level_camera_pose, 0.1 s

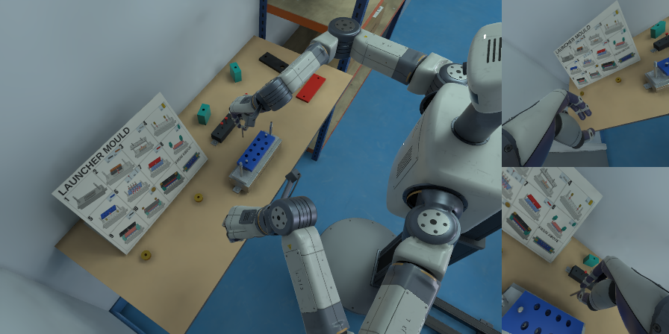R -31 884 687, -1 100 0, -85 -1 53, 0, tips 15 36 125, 16 56 126, 6 44 66, -10 41 59, -21 40 54. L -15 801 298, 1 100 0, 96 -1 -29, 23, tips 14 -28 125, 24 -65 125, 6 -66 126, -10 -40 66, -22 -39 60. Base. Camera 1045, 0 86 51, 100 0 0
R492721422499600500415499553000t500500500i500500500m500500500r500500500l500500500 L496700325501600500596499471023t500500500i500500500m500500500r500500500l500500500 B500500500

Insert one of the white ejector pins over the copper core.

R500717416500600500415500553000t500508498i501492497 Lt500501499m500500499l500500499
